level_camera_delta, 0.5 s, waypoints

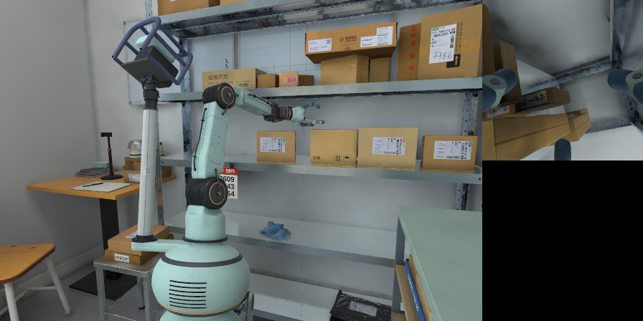R 384 17 1510, 95 12 28, 29 -61 -73, 92, tips 0 -54 146, 46 27 147, -47 27 147. Base. Camera 1169, 0 15 99, 100 2 0

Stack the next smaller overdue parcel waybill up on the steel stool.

R475502478547549503500t500500500i500500499m500500499
